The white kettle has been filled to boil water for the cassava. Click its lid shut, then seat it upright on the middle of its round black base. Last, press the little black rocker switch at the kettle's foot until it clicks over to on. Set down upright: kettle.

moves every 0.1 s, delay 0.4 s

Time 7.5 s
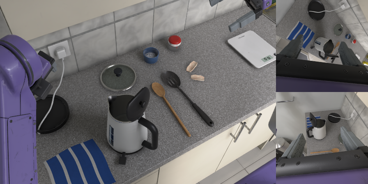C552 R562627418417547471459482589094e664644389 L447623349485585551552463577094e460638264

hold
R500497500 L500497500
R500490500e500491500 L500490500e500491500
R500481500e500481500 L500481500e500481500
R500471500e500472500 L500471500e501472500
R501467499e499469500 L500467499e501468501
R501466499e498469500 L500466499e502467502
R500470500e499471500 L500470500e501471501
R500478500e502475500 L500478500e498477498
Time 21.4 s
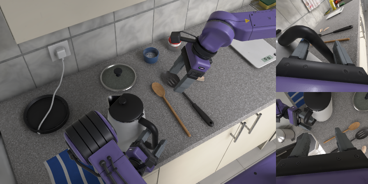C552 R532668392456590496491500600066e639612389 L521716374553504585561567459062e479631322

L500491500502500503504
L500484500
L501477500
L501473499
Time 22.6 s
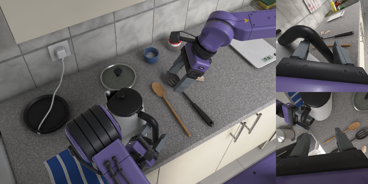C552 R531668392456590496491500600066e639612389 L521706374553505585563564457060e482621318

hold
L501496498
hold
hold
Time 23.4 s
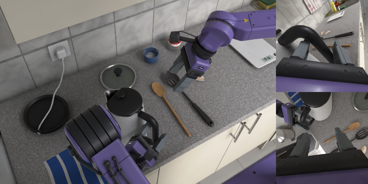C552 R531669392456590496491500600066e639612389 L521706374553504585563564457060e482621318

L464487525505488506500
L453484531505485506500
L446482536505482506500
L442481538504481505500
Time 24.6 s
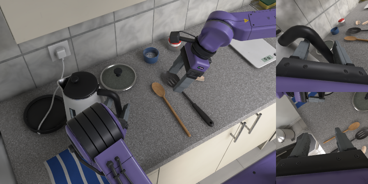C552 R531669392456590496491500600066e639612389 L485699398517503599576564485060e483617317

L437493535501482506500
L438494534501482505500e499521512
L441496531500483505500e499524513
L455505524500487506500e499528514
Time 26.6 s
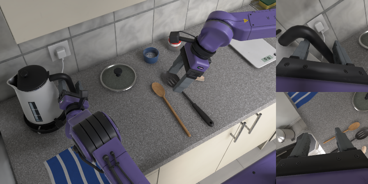C552 R531669392456590496491500600066e639612389 L439706425472502596574564520060e481639326

hold
L501489499498501506500
L500482498498502506500
L496476497497505506500
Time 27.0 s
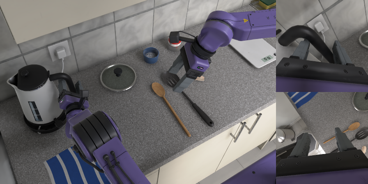C552 R531669392456590496491500600066e639612389 L439706425472503596573565520060e481639327

L493474495498507506500
L488479493498510506500
L486485492499511507500
L484491491499512507500
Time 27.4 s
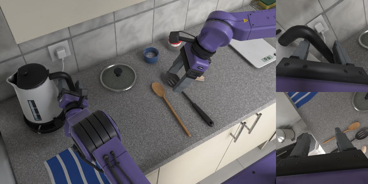C552 R531669392456590496491501600066e639612389 L439704425473504596574565518060e481637326

L483494491500512507500
L483494491500512506500
L484495490500512506500
L485499490500511507500
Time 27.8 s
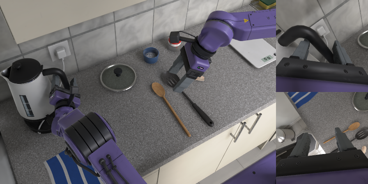C552 R531669392456590496491500600066e639612389 L435699423484505599575565509060e478634323

L487506491500510507500
L491512494
L496516496501504506500
L499516497
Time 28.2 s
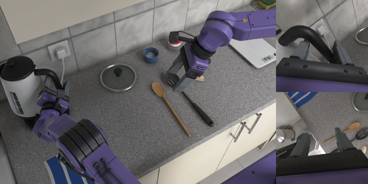C552 R531669392456590496491500600066e639612389 L429699421497506600576565498060e474638321

L501513498
L502506498
hold
hold
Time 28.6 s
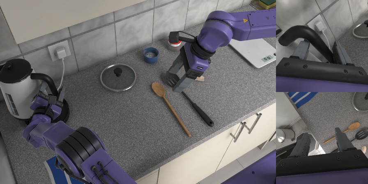C552 R531669392456590496491500600066e639612389 L426705419505507600575565492060e472646321

L502495499502500507500
hold
L502494499503500506500
hold
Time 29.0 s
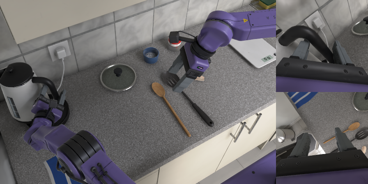C552 R531669392456590496491500600066e639612389 L426709419505507600576565491060e471651321

hold
hold
L507495497502500507500
L512495496
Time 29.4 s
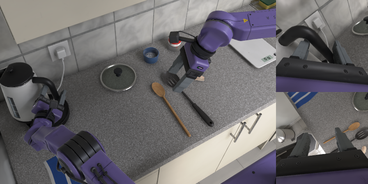C552 R531669392456590496491500600066e639612389 L426709419505506600575566492060e471651321

L517495494
L519495494502500506500
L520495494
L520495494502500506500
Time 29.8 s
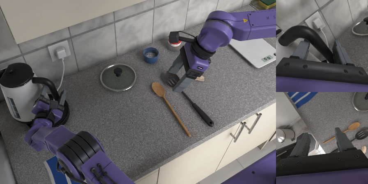C552 R531669392456590496491500600066e639612389 L426709419505505600575566493060e471651321

L520495493
L520495493502499506500
L518495493
L516495494
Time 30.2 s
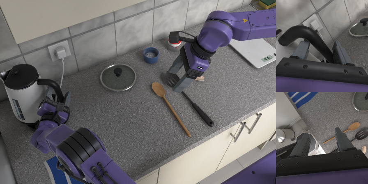C552 R531669392456590496491500600066e639612389 L431709417505504600574567494060e472647321

L512495496
hold
hold
hold
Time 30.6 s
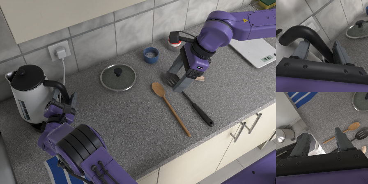C552 R531669392456590496491501600066e639612389 L436709416504503600574567495060e472643321

L502495498
hold
L503494498
L505492498500500505500
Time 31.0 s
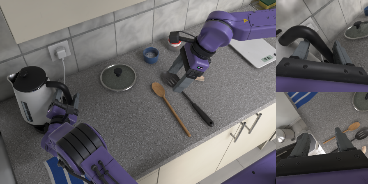C552 R531669392456590496491500600066e639612389 L439709415504503600574567495060e473642321

L508491498
L510491497
L510492497
L508493497
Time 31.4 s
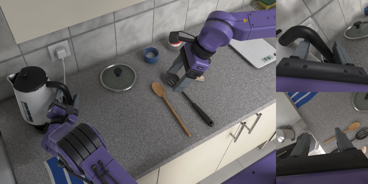C552 R531669392456590496491500600066e639612389 L439709415504503600574567495060e473642321

hold
L503495498
hold
hold
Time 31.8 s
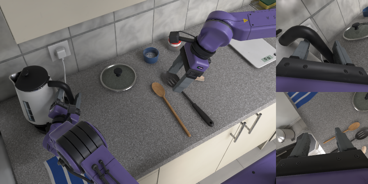C552 R531669392456590496491501600066e639612389 L441708415504504600575566495060e473640320

hold
hold
L503493498
L503492498
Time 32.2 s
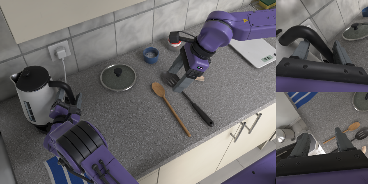C552 R531669392456590496491500600066e639612389 L441708415504504600575566494060e473639320

hold
hold
hold
L503495499
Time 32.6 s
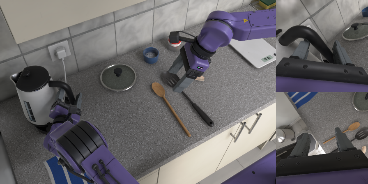C552 R531669392456590496491500600066e639612389 L441708415504504600575566494060e473639320

L502498499501500507500
L502501499
L502504499
L501505500501499506500
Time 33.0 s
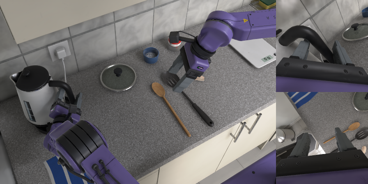C552 R531669392456590496491500600066e639612389 L442708415504504600575566494060e473639320

L497503500
L492499500
L487498499
L484498499500500505500
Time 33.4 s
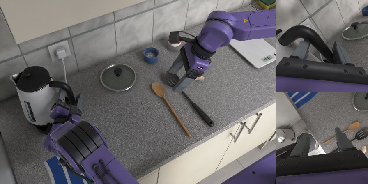C552 R531669392456590496491500600066e639612389 L442709415504504600574567494060e473640321

L483498500
L482497500
L482497500
L482497500
